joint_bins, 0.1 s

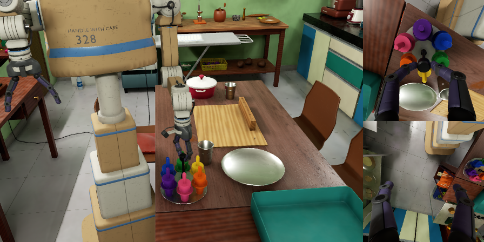R joints 116 43 -101 129 -83 19 85, 309 -270 462, 0 0 -100, 0 100 0, 126, tips 0 -74 146, 0 74 147. L joints 8 -2 -9 89 -6 -97 28, 357 213 166, 0 0 -100, -98 -21 0, 25, tips 0 22 146, 0 -20 147. Torso joints 717. Base. Camera 1327 -142 882, -83 30 -48, 35 94 -2

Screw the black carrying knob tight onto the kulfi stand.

128 128 128 128 128 128 128 255 128 128 128 128 128 128 129 126 135 128 110 128 98 21 128 128 128 128 128 128 128 128 128 128
